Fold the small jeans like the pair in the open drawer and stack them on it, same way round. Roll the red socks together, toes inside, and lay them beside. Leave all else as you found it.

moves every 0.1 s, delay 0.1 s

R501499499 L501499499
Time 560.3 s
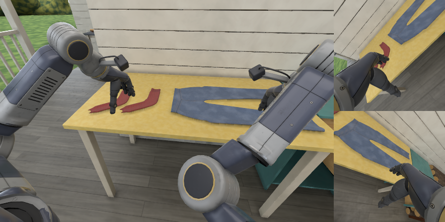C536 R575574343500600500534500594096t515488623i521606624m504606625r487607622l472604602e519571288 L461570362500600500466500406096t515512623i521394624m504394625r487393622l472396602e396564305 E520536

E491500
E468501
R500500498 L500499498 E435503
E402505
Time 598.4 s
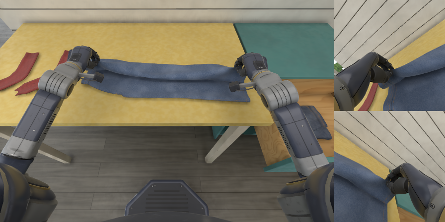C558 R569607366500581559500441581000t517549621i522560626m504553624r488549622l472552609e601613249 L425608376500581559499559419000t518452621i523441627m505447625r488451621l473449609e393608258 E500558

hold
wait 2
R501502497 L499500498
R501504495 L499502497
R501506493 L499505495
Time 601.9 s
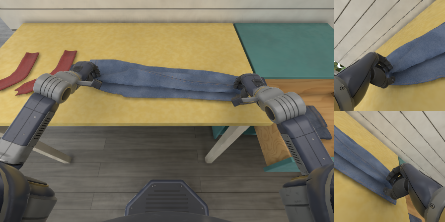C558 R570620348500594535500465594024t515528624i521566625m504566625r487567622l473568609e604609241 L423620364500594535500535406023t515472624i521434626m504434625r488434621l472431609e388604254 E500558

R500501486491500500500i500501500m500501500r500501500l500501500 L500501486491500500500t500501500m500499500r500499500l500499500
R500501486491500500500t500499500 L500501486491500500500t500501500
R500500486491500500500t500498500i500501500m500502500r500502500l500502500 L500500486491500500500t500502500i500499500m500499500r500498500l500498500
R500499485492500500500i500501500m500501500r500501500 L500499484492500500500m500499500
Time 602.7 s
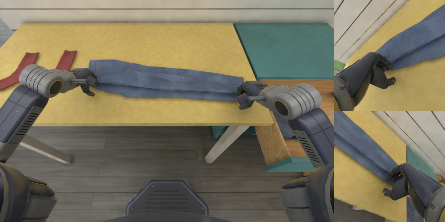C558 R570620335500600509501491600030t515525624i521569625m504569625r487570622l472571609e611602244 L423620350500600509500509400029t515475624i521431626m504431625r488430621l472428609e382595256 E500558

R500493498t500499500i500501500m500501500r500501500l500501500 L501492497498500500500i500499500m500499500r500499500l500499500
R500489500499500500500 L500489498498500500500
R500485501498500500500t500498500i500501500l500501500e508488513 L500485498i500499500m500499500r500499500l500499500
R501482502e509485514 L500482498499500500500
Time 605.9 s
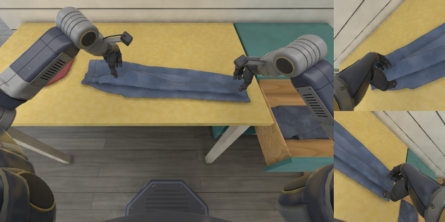C558 R565606347500600501501499600042t515519624i521575626m504575626r487576622l472578609e615588269 L452604363500600492500492400047t514484624i521422626m504422625r487421622l472419609e392576293 E500558

R496502508499500500500 L519500509497500500500m500498500r500499500l500499500
R496505508 L518503509497500500500
R495508508 L518507509497500500500t501501500i500499500r500499500l500499500
R496510508 L516510508497500500500
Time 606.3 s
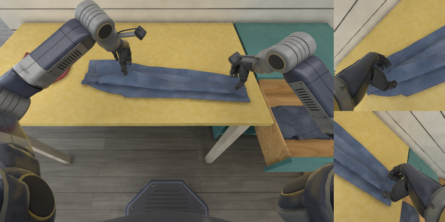C558 R563608352500600499501501600044t515517624i521576626m503577626r487577622l472578609e613588273 L461606367500599486500486401050t515486624i521421626m504420625r487420622l472418609e401573302 E500558

R496512506e498503502 L513512506497500500500
R497512503 L507512503
R499511501 L502511501499500499500
R499511499 L500511499
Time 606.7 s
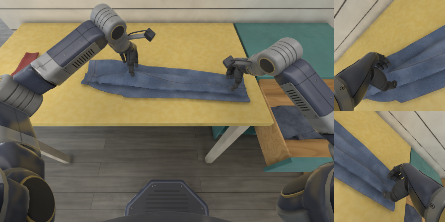C558 R562613354500600500501500600044t515517624i521576626m503577626r487577622l472578609e612589273 L465610369500599483500483401051t515486624i521420626m504420625r487420622l472417609e404574304 E500558

R500511499 L500511499
R500510499 L500510499
R500509499 L500509499
R500508499 L499507499
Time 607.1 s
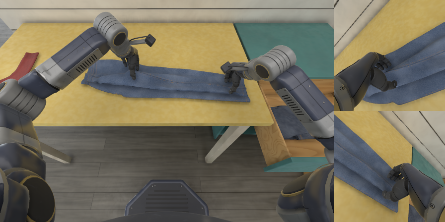C558 R562618354500600500501500600044t515517624i521576626m503577626r487577622l472578609e611592272 L465615369500598483500483402051t515486624i521420626m504420625r487420622l472417609e405578303 E500558

R500506499 L499506499
R499504499 L500505499
R499503499 L500503499
L500501499
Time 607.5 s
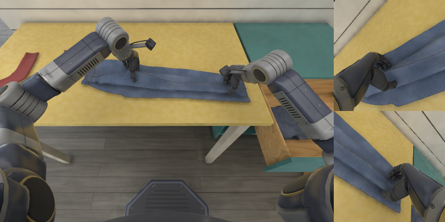C558 R562621354500600500501500600044t515517624i521576626m503577626r487577622l472578609e611594271 L465618369500598483500483402051t515486624i521420626m504420625r487420622l472417609e405579303 E500558

hold
R500499499
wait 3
Rt500504500i500498500m501499500r500498500l500498500 Lt500496500i500502500m500501500r500502500l500502500
Rt501513498i500493499m501496499 Lt500488499i500506499m500503499
Rt501505499i500497499m500498499 Lt500495500i500503500m500502500
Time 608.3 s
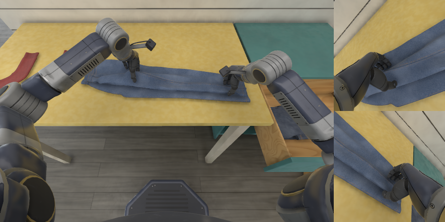C558 R562621354500600500501500600043t515518624i521576626m504576626r487577622l472578609e611594270 L465618369500598483500483402050t515485624i521420626m504420625r487420622l472418609e405580303 E500558

Rt500498500i500501500m500499500 Lt500502500i501500500
Rt500500501i500499500m500499500r500493500l500494500 L499499498t500501500i500501500r500506500l500507500
Rt501514497i500492499m500496499 Lt500502500m500503500r500503500l500503500
Rt502528492i499484497m500493498
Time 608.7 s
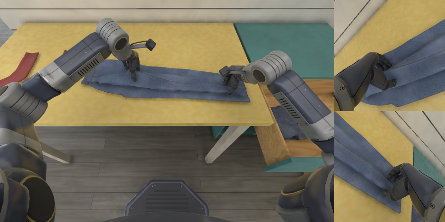C558 R562621354500600500501500600036t515522624i521573625m504574625r487573622l472575609e611594270 L465618369500599483500483401044t515481624i521423625m504422625r487423622l472421609e405580302 E500558

Rt503528490i499485496m500492498r500497500l501497500
Rt502518493i499489497m500492499r500496500l501496500 Lt500497500i500502500r500502500l500502500
Rt500504500i500495499m500495500r500495500l500494500 L500500498t501483497i500509499m500504499
Rt500497502i500497500m500499501r500495500l500495500 Lt500496500i500502500m500502500
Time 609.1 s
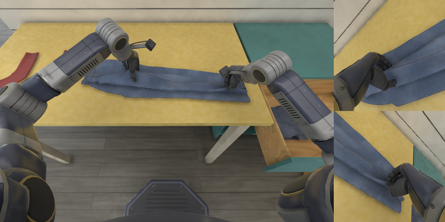C558 R562621354500600500501500600000t517547618i520561623m504564623r487566622l473568609e611594270 L465618369500598483500483402039t515480624i521426625m504425625r487426622l472424609e405580302 E500558

Rt499494503i500498500r500496500l500495500 Lt501484496i500509498m500507498r500504500l500504500
Rt499494503m500500501r500496500 Lt499505502i500499501m500503501r500503500l500503500
Rt499493503i500502501m500501501r500499500l500499500 Lt500496500i500503500m500501500r500506500l500506500
Rt499489503i501505502m500502501r500504500l500504500 L500499498t501489498i500507499m500503500r500506500l500506500
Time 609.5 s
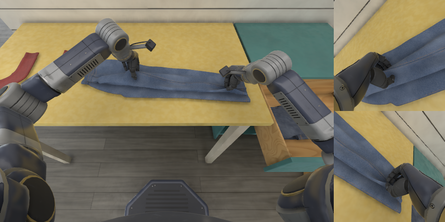C558 R562621354500600500501500600004t516542621i520559623m504564624r487561622l472563609e611594270 L465618369500598483500483402021t516468622i521433624m504431624r487429622l472427609e405580302 E500558

Rt499488503i501507502m500503501r500507500l500506500 Lt501486496i500509498m500504499r500506500l500506500
Rt500490502 L499499499t500494498i500505499r500504500l500504500
Ri500503500l500503500 Lt499502501r500504500l500504500
Lt499506502i500498501
